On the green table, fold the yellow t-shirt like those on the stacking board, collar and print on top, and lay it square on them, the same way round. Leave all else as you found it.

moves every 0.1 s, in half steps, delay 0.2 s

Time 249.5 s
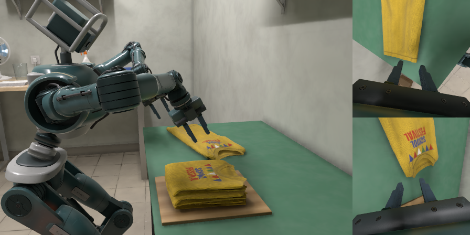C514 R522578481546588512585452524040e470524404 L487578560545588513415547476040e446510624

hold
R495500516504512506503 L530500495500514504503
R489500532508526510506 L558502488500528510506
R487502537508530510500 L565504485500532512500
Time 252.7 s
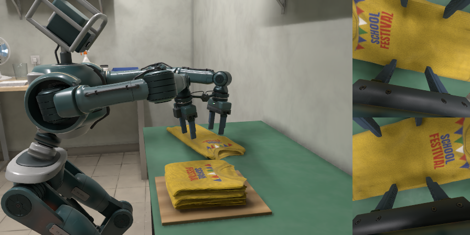C514 R513591524514599507540500408070e490528447 L541591537489599495460500592070e479534572

hold
hold
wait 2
L502498498
hold
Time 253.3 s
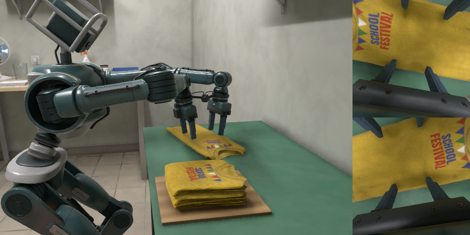C514 R513591525514599507540500408070e490528448 L541591537489599495460500592070e479534572

hold
hold
R498506500 L498506500
R498512500 L498512500
R498514500 L500514502
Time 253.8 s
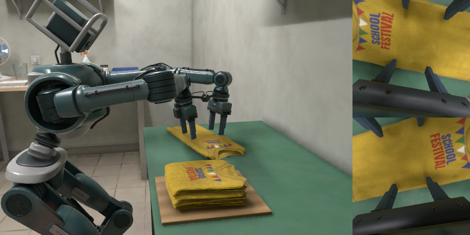C514 R513591525514599507540500408070e490529448 L541591537489599495460500592070e479534572

R498514500 L500514500502500500500e498498498
R496514500 L498514500
R496512500 L498510500
R498508500 L500508500
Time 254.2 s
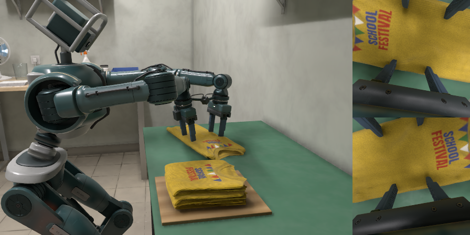C514 R512594525514599507540500408070e490530448 L541594537489599496460500592070e479535572

hold
hold
hold
L500502500
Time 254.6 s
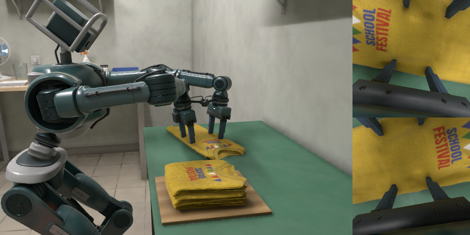C514 R512595525514599507540500408070e490530448 L541595537489599496460500592070e479535572

R502504500 L500504500
R502506500 L498506500
R502508502 L498508500
R502506502 L500508500
R500506500 L500508500
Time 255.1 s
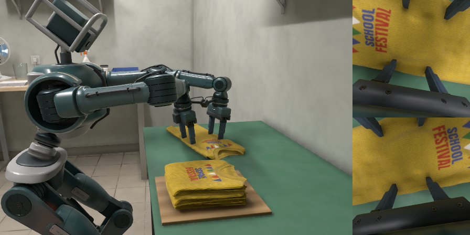C514 R512596525514599507540500408070e490531448 L540596537489599495460500592070e479536572

R500508500 L498508500
L498508500
R500506500 L500508500
hold
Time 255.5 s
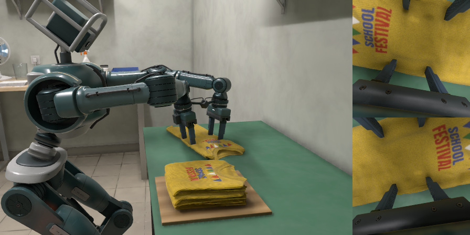C514 R512597525514599507540500408070e490531448 L540597537489599495460500592070e479536573

R502508500 L498510500
hold
R500508500
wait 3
R502508500500500500490 L500508500500502502490
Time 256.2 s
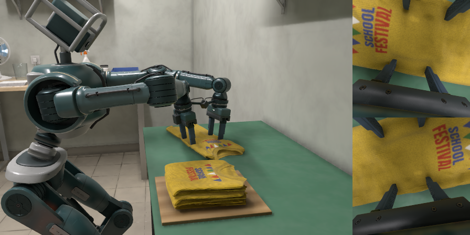C514 R512597525514599507540500408070e490532448 L540597537490599495460500592070e479536573

hold
L498510500
hold
R500508500498500500490 L500510502502500500490
hold
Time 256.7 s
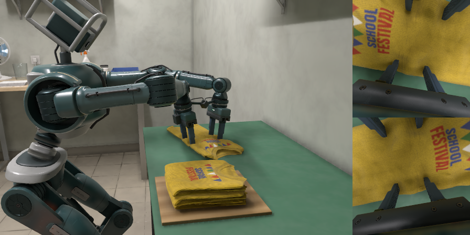C514 R512597525515599507540500408060e490532448 L540597537489599495461500592060e479536573

hold
L500508500500500502500
hold
R500510498 L498510500
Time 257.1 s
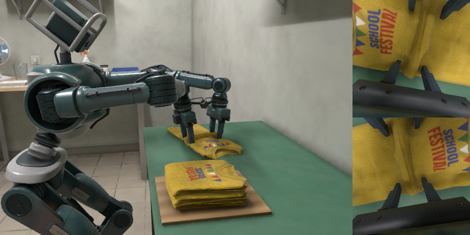C514 R512597525515599506540500408050e490531448 L540597537490599495460500592050e479536573

hold
R500508498
R502508498500500500490 L500510502500500502490
hold
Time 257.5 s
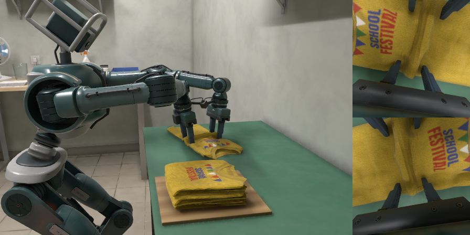C514 R512597525515599506540500408050e490531448 L540597537490599495460500592050e479536573

hold
R500510500498500502497
hold
R500508498
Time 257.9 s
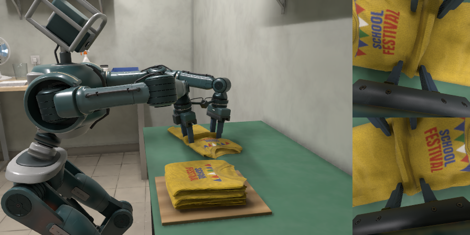C514 R512597525515599507540500408038e490531448 L540597537489599495460501592041e479536573

hold
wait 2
R500510498500500500503 L500508500
hold
hold
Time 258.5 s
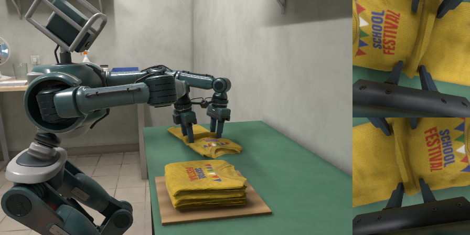C514 R512597525515599507540500408041e490532448 L540597537489599495460500592041e479536573

R500508500498500500497 L498510500
hold
hold
R502510498
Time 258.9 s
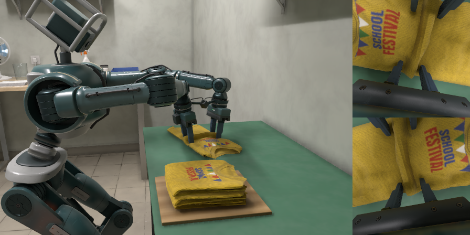C514 R512597525515599506540500408038e490531448 L540597537489599495460500592041e479536573

hold
hold
R500508498
R500508498500500502503
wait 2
R500510500498500500497
